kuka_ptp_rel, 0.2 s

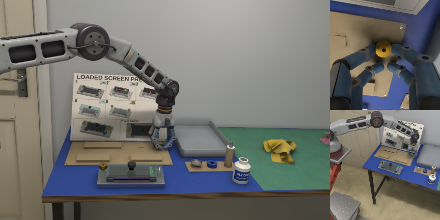R joints 60 74 50 0 57 20, 622 -648 20, 0 1 -100, 17 -98 -1, 22, tips 18 -21 147, 18 17 146, -18 11 144, -18 -10 144. Torso joints 487. Base. Camera -488 -453 540, 94 -17 -31, -15 -99 8

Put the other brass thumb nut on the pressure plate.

PTP_REL {A1 -0.01, A2 -1.33, A3 0.82, A4 0.00, A5 0.50, A6 0.01}
GRIP(7.4)
SET_thumb({thumb_x 0.0, thumb_y 1.1, thumb_z 0.4})
SET_index({index_x 0.0, index_y -3.0, index_z -1.4})
SET_middle({middle_x 0.0, middle_y -1.7, middle_z -0.5})
SET_ring({ring_x 0.0, ring_y 1.9, ring_z -0.7})
